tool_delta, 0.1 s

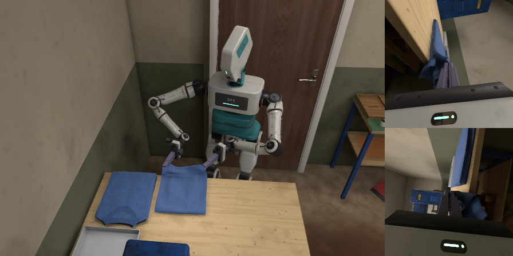R -195 1321 1269, -40 2 -92, 0 100 2, 4. L 43 1319 1263, -68 2 -74, 0 -100 -2, 3. Base. Camera 1387, -2 63 78, 100 3 0

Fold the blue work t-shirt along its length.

R498495507499500500498 L506507507501500500497 B500500500
